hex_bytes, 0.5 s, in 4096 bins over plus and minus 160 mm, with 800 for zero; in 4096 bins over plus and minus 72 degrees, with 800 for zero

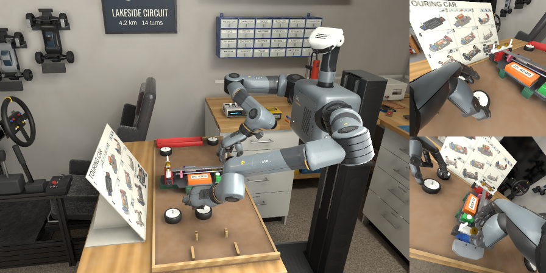R 109 613 1106, 0 100 1, -100 0 3, 31, tips 17 23 123, 26 70 125, 6 70 124, -13 40 66. L -2 666 905, 7 82 57, 99 0 -12, 78, tips 17 1 123, 28 -94 125, 6 -94 125, -13 -40 66. Base. Camera 737, 0 41 91, 100 -1 0

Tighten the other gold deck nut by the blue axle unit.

73E82969D7FC80460DADF8008008008008008008008008008008008008008008008008008002F6800800800800800800800800800800800800800800800
